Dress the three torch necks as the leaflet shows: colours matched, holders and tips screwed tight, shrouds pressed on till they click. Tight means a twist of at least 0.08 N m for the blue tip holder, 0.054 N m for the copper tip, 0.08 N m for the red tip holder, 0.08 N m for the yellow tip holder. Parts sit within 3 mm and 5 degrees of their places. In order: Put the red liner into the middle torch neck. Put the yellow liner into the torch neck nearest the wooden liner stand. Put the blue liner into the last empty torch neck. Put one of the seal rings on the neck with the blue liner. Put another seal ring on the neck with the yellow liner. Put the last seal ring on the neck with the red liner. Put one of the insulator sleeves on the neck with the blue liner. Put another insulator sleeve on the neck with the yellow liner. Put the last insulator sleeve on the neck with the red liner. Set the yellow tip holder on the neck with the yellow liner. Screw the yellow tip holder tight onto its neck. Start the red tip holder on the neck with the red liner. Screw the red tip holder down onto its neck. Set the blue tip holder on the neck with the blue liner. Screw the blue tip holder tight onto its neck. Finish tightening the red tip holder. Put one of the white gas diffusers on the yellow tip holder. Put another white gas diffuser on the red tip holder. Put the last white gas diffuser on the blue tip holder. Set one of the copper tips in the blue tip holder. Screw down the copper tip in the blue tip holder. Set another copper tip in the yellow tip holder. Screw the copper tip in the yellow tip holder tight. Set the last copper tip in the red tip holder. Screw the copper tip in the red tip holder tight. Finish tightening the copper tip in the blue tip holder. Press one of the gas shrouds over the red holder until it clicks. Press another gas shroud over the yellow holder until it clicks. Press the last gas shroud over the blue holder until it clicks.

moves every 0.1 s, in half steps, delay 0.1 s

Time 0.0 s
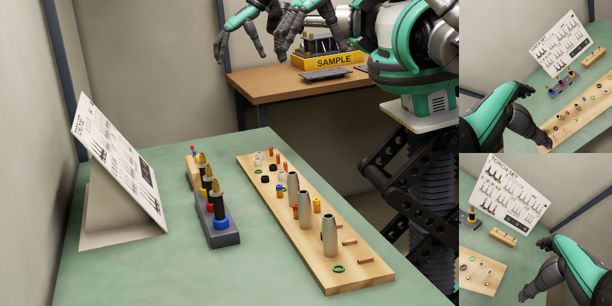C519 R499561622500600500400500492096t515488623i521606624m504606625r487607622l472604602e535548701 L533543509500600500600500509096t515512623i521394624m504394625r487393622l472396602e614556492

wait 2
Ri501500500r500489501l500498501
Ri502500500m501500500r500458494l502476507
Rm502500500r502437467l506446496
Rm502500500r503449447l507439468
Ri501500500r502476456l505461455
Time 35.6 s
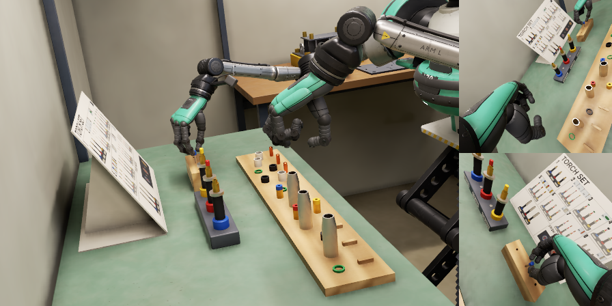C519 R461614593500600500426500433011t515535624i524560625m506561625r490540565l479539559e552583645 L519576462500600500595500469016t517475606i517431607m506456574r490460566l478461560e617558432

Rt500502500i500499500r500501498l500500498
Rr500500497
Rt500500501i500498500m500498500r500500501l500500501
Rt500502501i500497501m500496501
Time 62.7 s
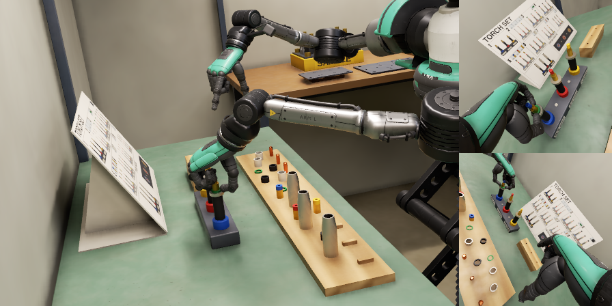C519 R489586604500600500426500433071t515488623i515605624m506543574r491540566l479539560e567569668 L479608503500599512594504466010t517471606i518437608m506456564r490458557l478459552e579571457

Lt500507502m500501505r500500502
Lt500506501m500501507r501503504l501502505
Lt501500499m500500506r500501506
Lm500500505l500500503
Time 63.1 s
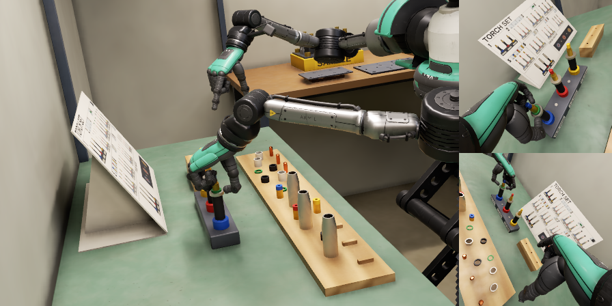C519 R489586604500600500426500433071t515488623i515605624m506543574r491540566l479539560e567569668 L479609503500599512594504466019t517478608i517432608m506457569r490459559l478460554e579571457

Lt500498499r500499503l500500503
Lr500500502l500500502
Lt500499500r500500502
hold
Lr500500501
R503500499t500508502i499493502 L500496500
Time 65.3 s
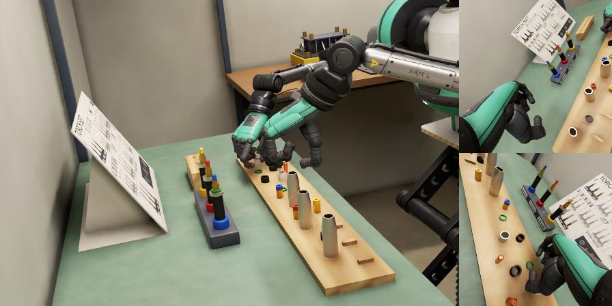C519 R501627585500600499437499423017t517524607i517569608m506543574r490540566l479539560e571581667 L517586465499600501595501470017t517475607i517431608m506457574r490460566l478461560e615561433

Ri500498500m500500499l500500499 L517500483
Rt500501500i500501500m500500501l500500501
hold
Rm500500501
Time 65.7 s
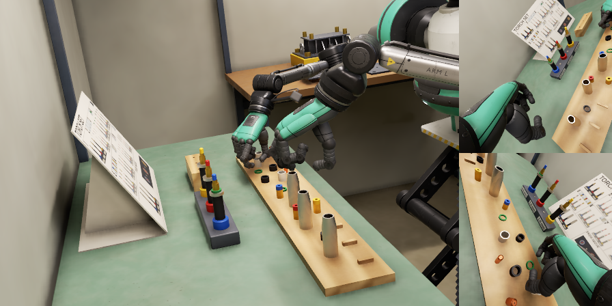C519 R501627585500600499436499423016t517524606i517568608m506543574r490541566l479539560e571581667 L520586462500600500595500469017t517475607i517431608m506457574r490460566l478461560e621560431

L500500500500498500500
Rr500499500 Lt500502504i500496506m500500505
Lt501512513i500485515m499498521
Lt502525517i502472516m498478542
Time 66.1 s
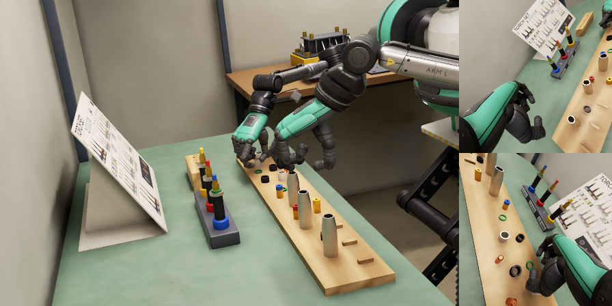C519 R501627585500600499436499423016t517525606i517569607m506543575r490540566l479539560e571581667 L520586462500600500595500470019t517476609i517429612m506457577r490460566l478461560e621560431

Lt501531512i503472509m500445544
Lt500525504i505480502m501446529
Lt497513499i505491499m502463510
Lt497505499m501482500
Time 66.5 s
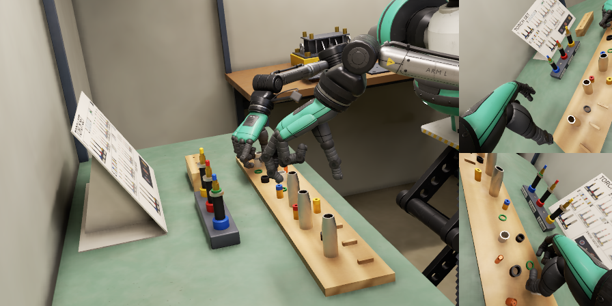C519 R501627585500600499436499423016t517525606i517569607m506543575r490540566l479539560e571581667 L520586462500600500595500470094t518509624i521396625m506406626r490460566l478461560e621560431

Li502499500
Li501499500
hold
R500502500t500501500i500498500
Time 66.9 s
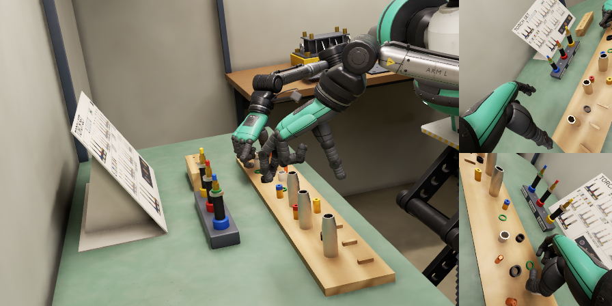C519 R501627585500600499436499423016t517525606i517569607m506543575r490540566l479539560e571581667 L520586462500600500595500470096t516512623i524394624m506394625r490460566l478461560e621560431

R500514500502500501500t500502500m500500499r500500499l500500499
R500526500t500501500r500501500
R500526500t500502500i500499500r500500499
R500518500t500500501r500500501
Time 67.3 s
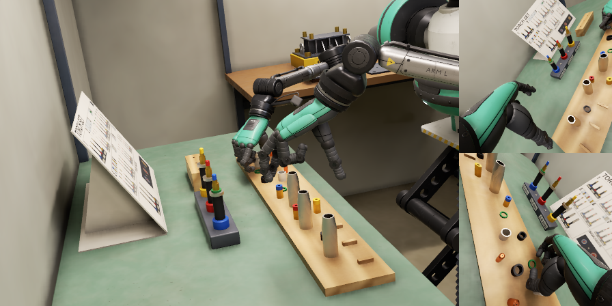C519 R501631585500600500436500423014t517526606i517567607m506543574r490540566l478539559e571582667 L520586462500600500595500470096t516512623i524394624m506394625r490460566l478461560e621560431

R500508500m500500501
Rt500499500
hold
Rt500503499i500498500
Rt501505500i501495500
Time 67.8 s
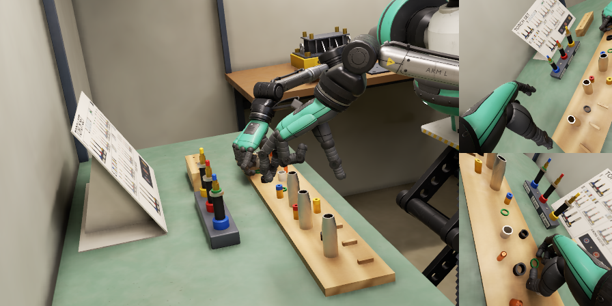C519 R501633585500600500436500423014t517526606i517567607m506543574r490540567l478539559e571583667 L520586462500600500595500470096t516512623i524394624m506394625r490460566l478461560e621560431

hold
Rt500503500i500495500
Ri500495500
Rt500497500i500499500
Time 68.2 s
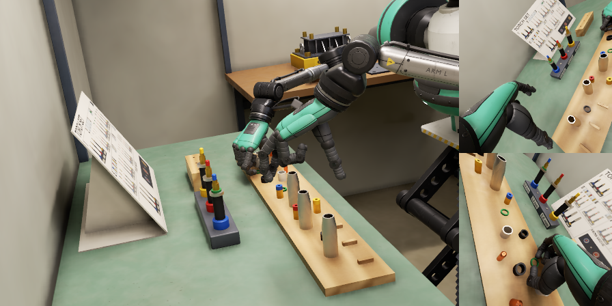C519 R501633585500600500436500423007t518531606i518562608m506543574r490540567l478539559e571583667 L520586462500600500595500470096t516512623i524394624m506394625r490460566l478461560e621560431

Rt500500499i500498499m500500498r500500498
Rt500502498i500498498m500500497r500500497l501500497
Rt501504499i501496499m500500497
Ri501496499m500500497r500500497
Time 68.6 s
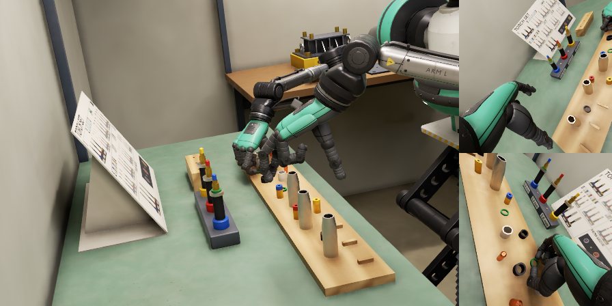C519 R501633585500600500436500423007t517530606i518561607m506543572r490540564l479539558e571583667 L520586462500600500595500470096t516512623i524394624m506394625r490460566l478461560e621560431

Rm500500497r500500497l501500498
Rt500503498m500500497l500500498
Rm500500497r500500497l500500498
hold
R500496500m500500497r499501498l500501498
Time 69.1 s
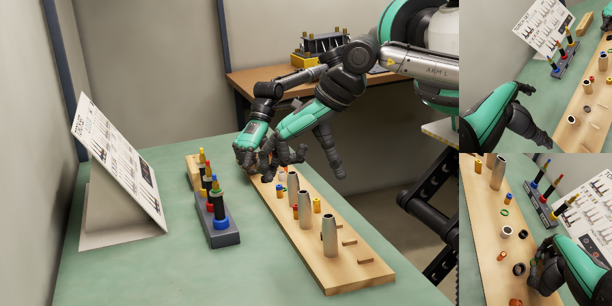C519 R501632585500600500436500423007t518531607i518561608m506543568r491540561l479539555e571583667 L520586462500600500595500470096t516512623i524394624m506394625r490460566l478461560e621560431

R500488500
R500474500
R498462499m500501499r500501499l500501499
R494442493 L502498501
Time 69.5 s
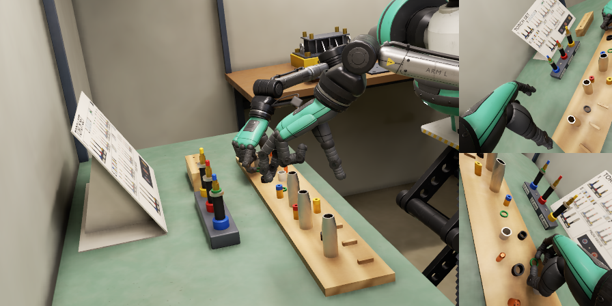C519 R501630585500600500436500423006t518531606i518562608m506543565r490540559l479540553e571582667 L520586462500600500595500470096t516512623i524394624m506394625r490460566l478461560e621560431

R487424484
R476418472r500501499
R465424461501500498500
R455434449
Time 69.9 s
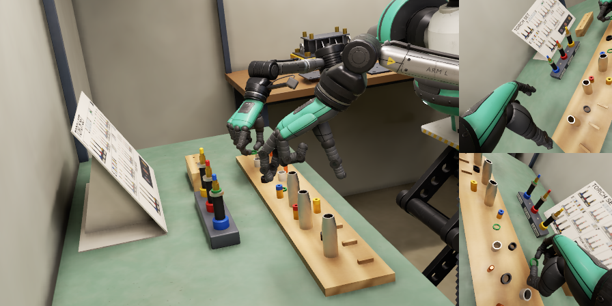C519 R498616582500600500436500423007t518531606i518562608m506544565r490541558l478541552e567580664 L521586462500600500595500470096t516512623i524394624m506394625r490460566l478461560e621560431

R450442440
R446450435
R442454433
R441456431
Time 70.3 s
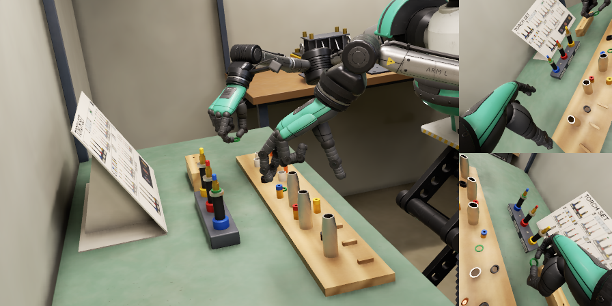C519 R488603570501600500436501423007t518531606i518562608m506544565r490542558l478541552e554580650 L520586462500600500595500470096t516512623i524394624m506394625r490460566l478461560e621560431

R439460430
R444474434
R449490442
R462508458
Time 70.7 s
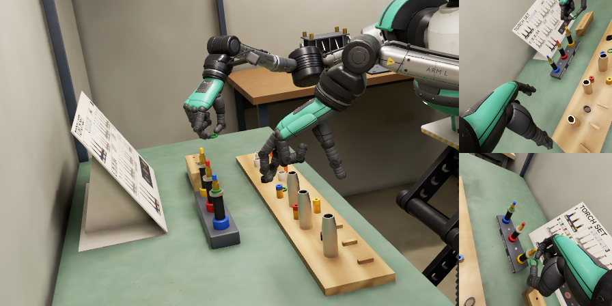C519 R475596556501600500436501423007t518531606i518562608m506544565r490542558l478541552e544575631 L520586462500600500595500470096t516512623i524394624m506394625r490460566l478461560e621560431

R474520473
R487518489
R495508496
hold
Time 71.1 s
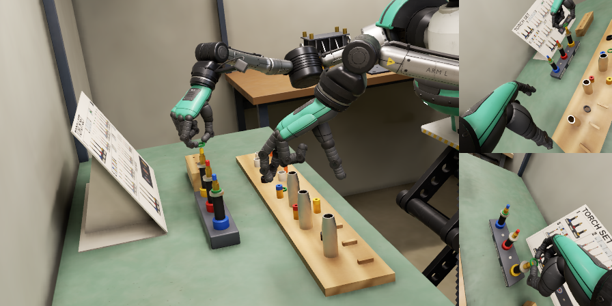C519 R469598549501600500436501423007t518531606i518562608m506544565r490542558l478541552e541574623 L520586462500600500595500470096t516512623i524394624m506394625r490460566l478461560e621560431

R500500500499500502500
hold
hold
hold
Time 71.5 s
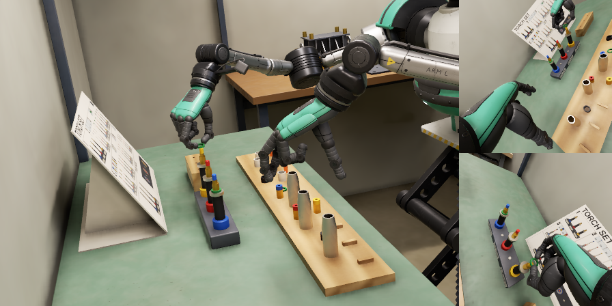C519 R469598549500600500436500423007t518531606i518562608m506544565r490542558l478541552e542575623 L520586462500600500595500470096t516512623i524394624m506394625r490460566l478461560e621560431

R501502503493500495500e502500507
R501504503486500492500e504504512
R499506504482500491500
R498508506482502491500t499502499i500495497
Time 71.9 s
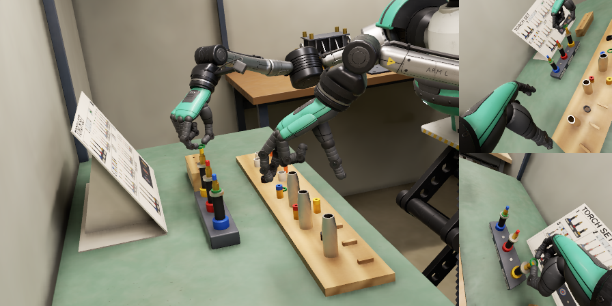C519 R469599549503600494436497423007t518531606i518562608m506544565r490542558l478541552e542575624 L520586462500600500595500470096t516512623i524394624m506394625r490460566l478461560e621560431

R498520506488502493500
R499528502
R500524500
R500514500
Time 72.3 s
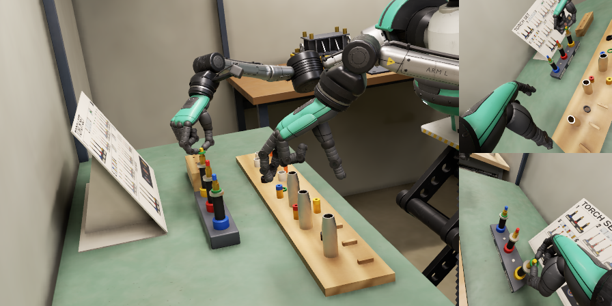C519 R469603549507599487435494424007t517531607i518561608m506544565r490542558l478541552e543578626 L520586462500600500595500470096t516512623i524394624m506394625r490460566l478461560e621560431

hold
R503502499
R503502497502500501500
R503502497503500503500
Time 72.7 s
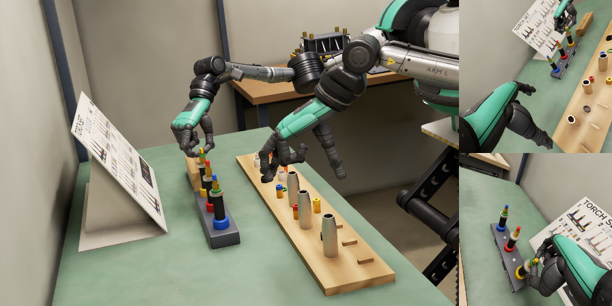C519 R469605549507599487436494424007t517531607i518561608m506544565r490542558l478541552e543579626 L520586462500600500595500470096t516512623i524394624m506394625r490460566l478461560e621560431

R503502499504500506500
R502502501506500507500
R502502501506498507500
R500502500506500507500
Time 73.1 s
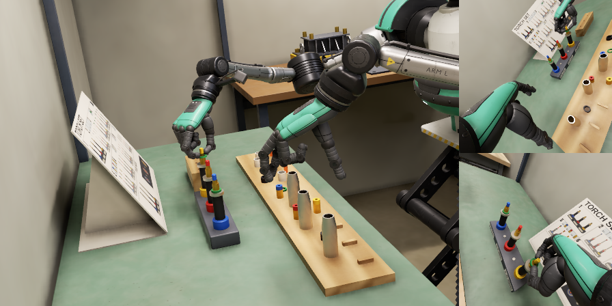C519 R469605549503599490436494424007t517531607i518561608m506544565r490542558l478541552e544579626 L520586462500600500595500470096t516512623i524394624m506394625r490460566l478461560e621560431

hold
R499502502501500503500
hold
hold
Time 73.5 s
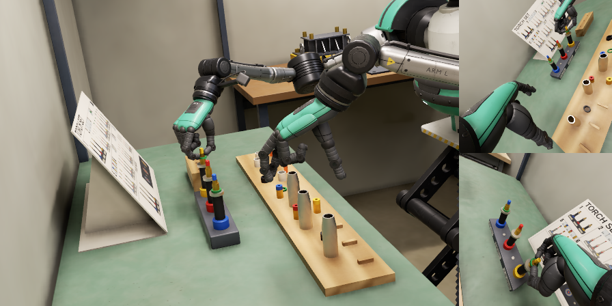C519 R469606549500600492436494423007t517531607i518561608m506544565r490542558l478541552e544579626 L520586462500600500595500470096t516512623i524394624m506394625r490460566l478461560e621560431

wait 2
R500502500
R499506502499500497500
R499512502
R499514502498500499500
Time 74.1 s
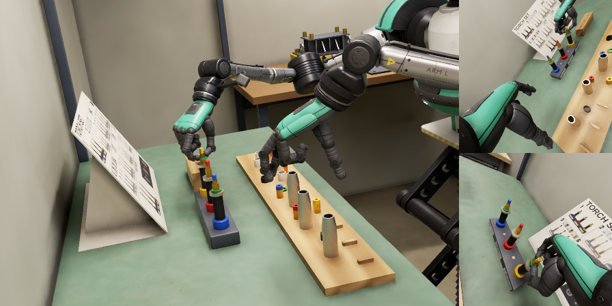C519 R469607549501600492436495423007t517531607i518561608m506544565r490542558l478541552e544579626 L520586462500600500595500470096t516512623i524394624m506394625r490460566l478461560e621560431

R502514501498500499500
R502510501i501497499
R500504500500504500500t500501500i500499500
R500504500500508500500t500499500i500501500
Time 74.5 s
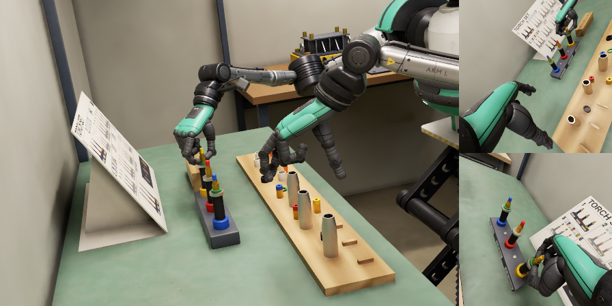C519 R469609549502600491436494424007t517531606i518562608m506544565r490542558l478541552e544581627 L520586462500600500595500470096t516512623i524394624m506394625r490460566l478461560e621560431

R500502500t500498501
Rt500497501i500502500
Rt500497500i500503500
Rt500493502i499506500m500500502r500500501l500500501
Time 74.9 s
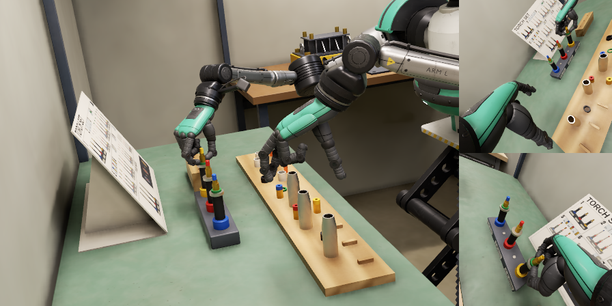C519 R469609549501600491433494426009t517530607i518563608m506544565r490542558l478541552e544581627 L520586462500600500595500470096t516512623i524394624m506394625r490460566l478461560e621560431

Rt499493500m500499505r500500502
Rt499494500m500499507r500497504l501498505
R500498500t500498499m500500506r500499506 Lt499498501i500503501m500503500
R500482500t500501500m500500504l500500503 Lt499492501i500508501m500508500
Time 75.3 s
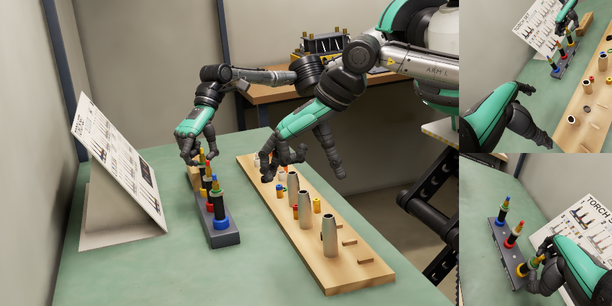C519 R469609549502600491433494426018t517523607i517569608m506543571r490540561l479540555e544581627 L520586462500600500595500470096t516512623i524394624m506394625r490460566l478461560e621560431

R502464501t500502500r500501503l500500503 Lt500488501i500511501m500512500
R502446501m500500502r500500502l500500502 Lt500487501i500512500m500512500
R506442500 Li500511500m500512500
R522462500503504499500l500500501 Li500511500m500512500
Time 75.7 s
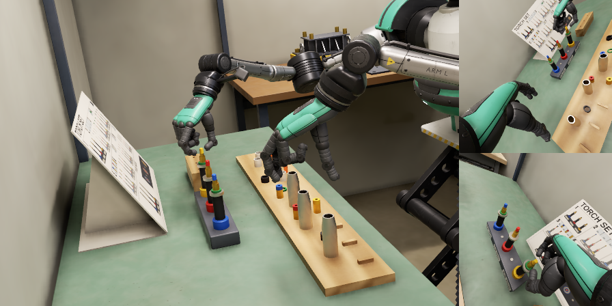C519 R469601549501600491433494426017t517524607i517569608m506543574r490541565l479539559e544579627 L520586462500600500595500470076t515498627i524408625m506407625r490460566l478461560e621560431

R540490500504508500500r500500501 Lt500497498i500512500m500512500
R565516503506510500500 Lt500492499i500511500m500512500
R586530505506510500500 Lt500490500i500512500m500512500
R597540504506510500500e527524553 Lt500489500i500511500m500511500
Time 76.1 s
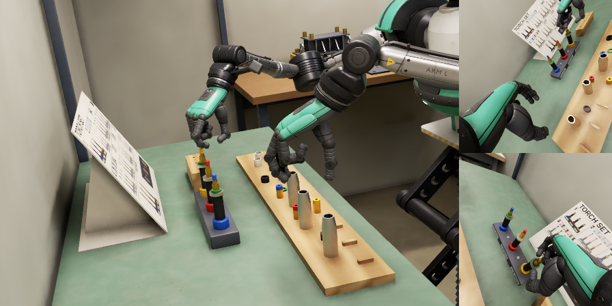C519 R480600550501600494429496430017t517525607i517569608m506544574r490540566l478539559e545579631 L520586462500600500595500470055t515492624i524422626m506422625r490460566l478461560e621560431

R601544504506510500500e528520549 Lt500489500i500506500m500505500
R601554504507510498500 Lt500489500i500503500m500503500
R597562504505510498500 Lt500500499i500502500m500502500
R585576502505508498500 Lt500497499i500504499m500504499r500500498l501500498
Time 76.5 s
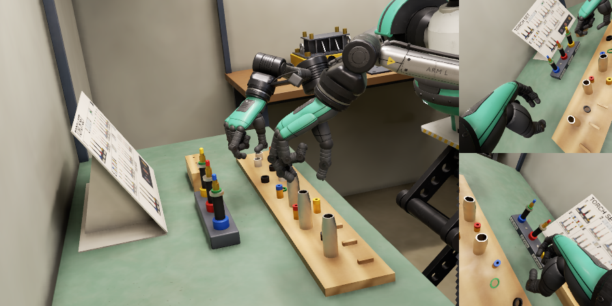C519 R500610551500600498424498435017t517525607i517569608m506544574r490540566l478539560e551584642 L520586462500600500595500470034t515479625i524430626m506430625r490460566l478461560e621560431

R570582503504506500500 Lt500497500i500501500m500501500r500501500l501500500
R549570501 Lt500496500i500501500m500501500r500501500
R530548501 Lt500494499i500502499m500502499r500500498l500500498
R515524501 Lt500501500i500499500m500499500r500499500l500500501
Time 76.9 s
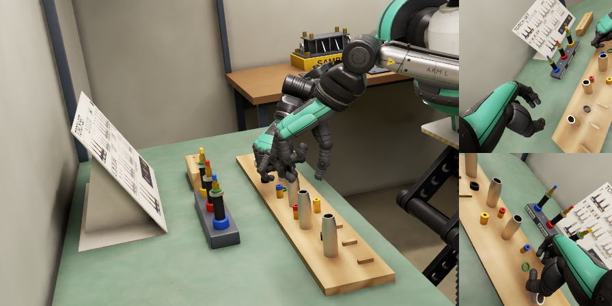C519 R513625551500600500422500438017t517525607i517569608m506544574r490540566l478539560e557591646 L520586462500600500595500470029t515477624i524433625m506432625r490460566l479461560e621560431

R506510500 Lt500499500l500500501
Lr500500502l500500501
hold
hold
R498514499t500502499i500498499
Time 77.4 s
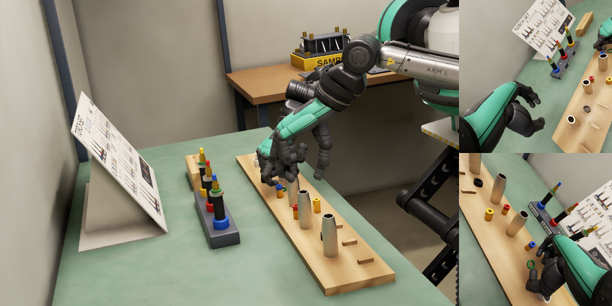C519 R515628551500600500422500438017t517525607i517569608m506544574r490540566l478539560e559592647 L520586462500600500595500470029t515475624i524432625m506432625r490460566l479461560e621560431

R496528499t501504499i501496499m500500497r500500498l501500498
R496528499t500501500i500499500m500500499r500499500l501500500
R498518499498502499500t500503499i500497499m500500498r500500498l500500499
Rt500499500i500501500m500500502r500500501l500500501
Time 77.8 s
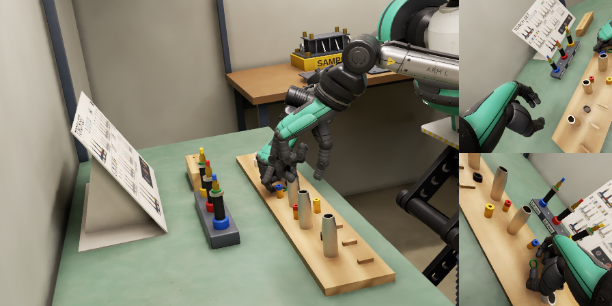C519 R514632551500600500422500438013t517527606i518566607m506544572r490540565l479539559e559593647 L520586462500600500595500470029t515475624i524432625m506432625r490460566l479461559e621560431

R499502502500500500500
R499500502
Rt500504501i500496501
Ri500496501
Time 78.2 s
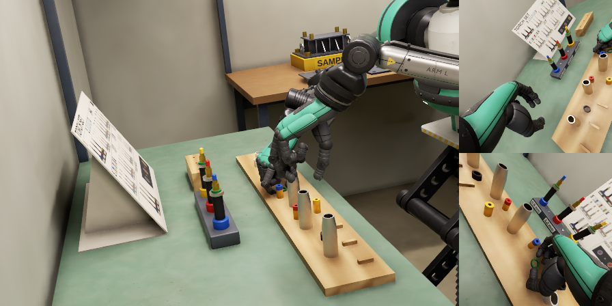C519 R514633551500600500422500438013t517526606i518567607m506543574r490540566l479539559e560594647 L520586462500600500595500470029t515475624i524432625m506432625r490460566l479461559e621560431

Ri500496501
Rt500503500i500495501
hold
Rt500498499i500499499
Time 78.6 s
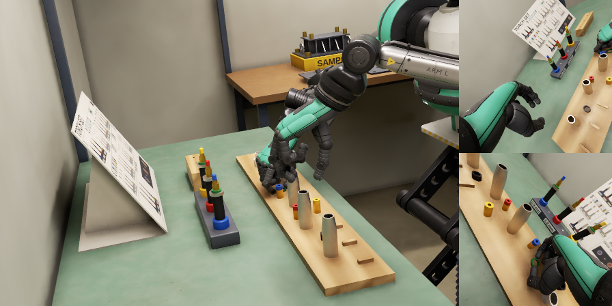C519 R514633551500600500422500438007t517531607i518562608m506543574r490540566l479539559e560594647 L520586462500600500595500470029t515475624i524432625m506432625r490460566l479461559e621560431

Rt501501498i501498498m500500498r500500498l500500499
Rt501502498i501498498m500500497r500500497l500500497
Rt501504499i501497499m500500497l501500497
Rm500500497r500500497
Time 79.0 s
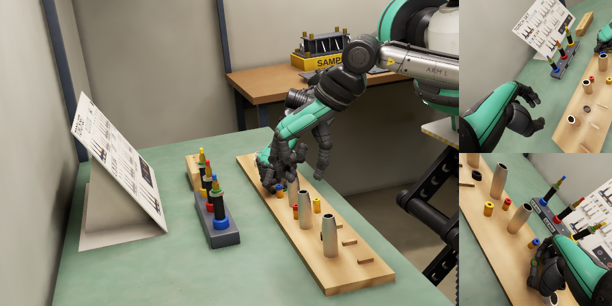C519 R514633551500600500422500438007t518531606i518562607m506544572r490540564l479539558e560594647 L520586462500600500595500470029t515475624i524432625m506432625r490460566l479461559e621560431

Ri500496499m500500497r500500497l501501498
Rm500500497l500500498
Rm500500497r500500497l500500498
R500498500m500500497l500500498
